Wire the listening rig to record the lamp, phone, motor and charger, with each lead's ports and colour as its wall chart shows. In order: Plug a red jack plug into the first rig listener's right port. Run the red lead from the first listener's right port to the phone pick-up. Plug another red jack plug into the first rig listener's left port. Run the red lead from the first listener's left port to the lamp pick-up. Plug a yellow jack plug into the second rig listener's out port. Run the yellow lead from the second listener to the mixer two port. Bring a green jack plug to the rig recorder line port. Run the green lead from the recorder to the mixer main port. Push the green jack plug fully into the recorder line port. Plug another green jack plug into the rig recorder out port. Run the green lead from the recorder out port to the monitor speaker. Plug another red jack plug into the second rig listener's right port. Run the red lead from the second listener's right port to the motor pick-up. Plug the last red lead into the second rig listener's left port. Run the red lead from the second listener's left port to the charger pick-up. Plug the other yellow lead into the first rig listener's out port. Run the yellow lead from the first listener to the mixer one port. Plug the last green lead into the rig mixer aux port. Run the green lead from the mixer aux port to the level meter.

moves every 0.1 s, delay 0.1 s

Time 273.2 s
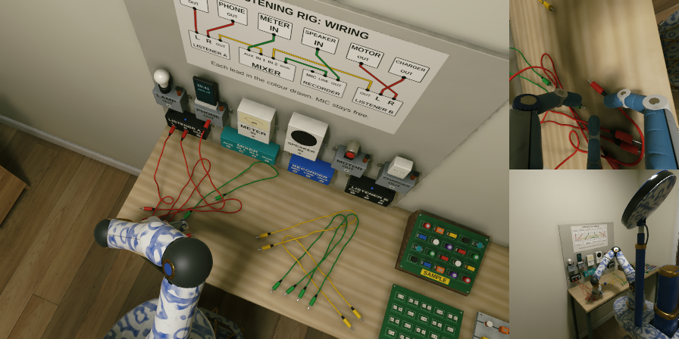C568 R447812325553583519423556471033t500473633i520512633m480511633e470708286

Rt500503499i499499499m501500499e492493495
R500500499t500507497i493496496m507496496e478484489
Rt500502500i499500500m500499500e470480484
Rt500503499i495497498m505497498e468482483
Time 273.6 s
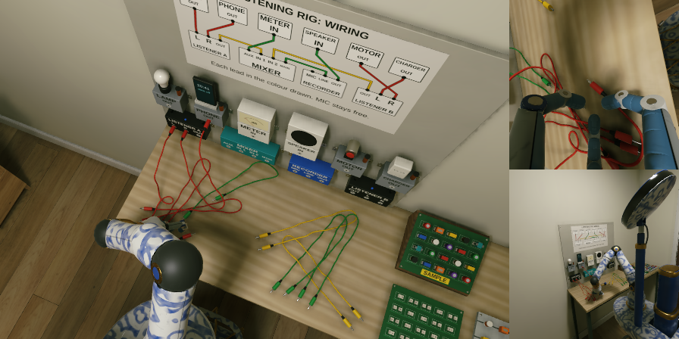C568 R447812325553583519423556471022t500479631i516509631m484509631e466705284

Rt500499502i503502502m497502502e470485485
Re472488486
R500500500t500499501e474491487
Re480494490
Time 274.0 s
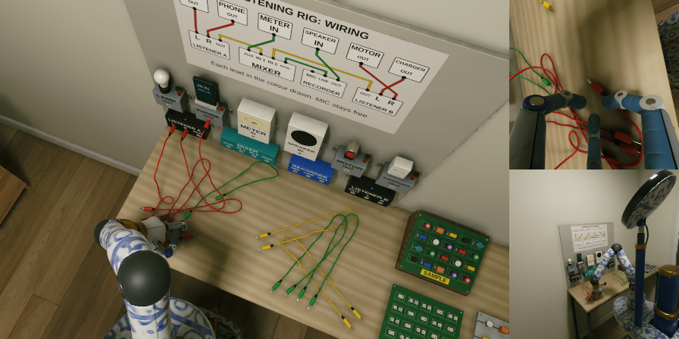C568 R447812325553583519423556471025t500479633i517510632m483510632e452698277

hold
R500499500
hold
hold
R502500500
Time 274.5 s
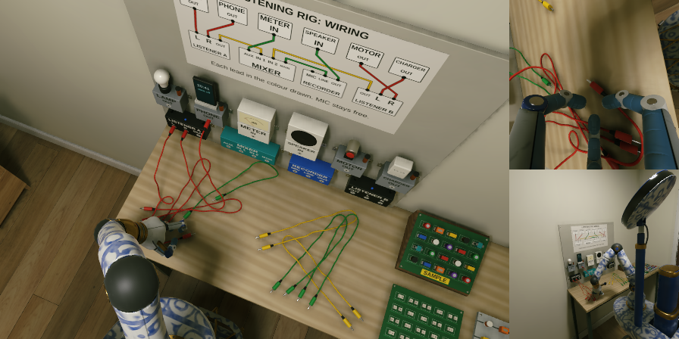C568 R447812325553583519422556471026t500479633i518511633m482511632e447696274

R509501499
R517504499
R517508499
R511511499
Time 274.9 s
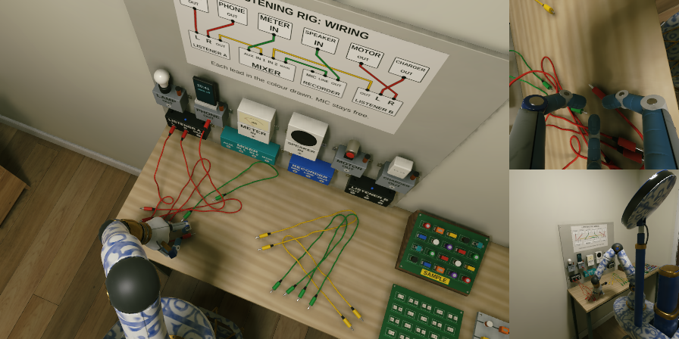C568 R451813325553583519422556471026t500479633i518511633m482511632e449696274

R506511499500499500500
R502510499
R500506500
hold
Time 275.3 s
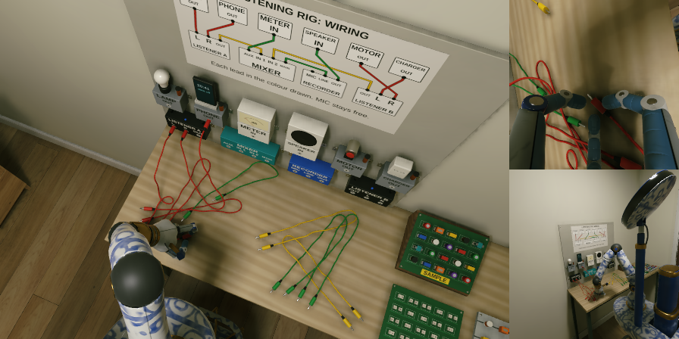C568 R454818324553583520423556471026t500479633i518511633m482511632e450698277

hold
hold
R500505500t500506500i495497500m505497500
R501509501i491495500m509495500
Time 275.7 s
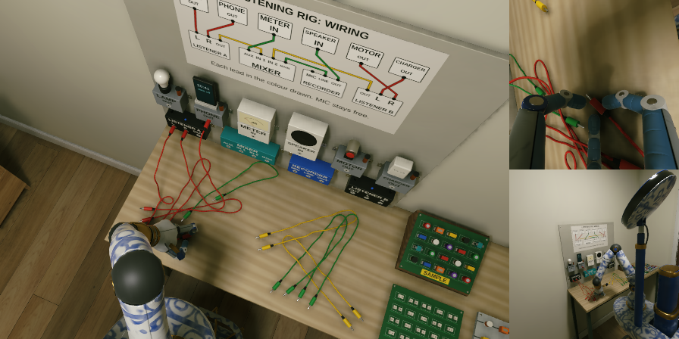C568 R454818324553583520423556471026t500479633i518511633m482511633e450698278

R501506502t500505500i496497500m504497500
R500503501t500504500i495499500m504498500
Rt500504500i499502500m503499500
Rt500499500i499502500m501501500
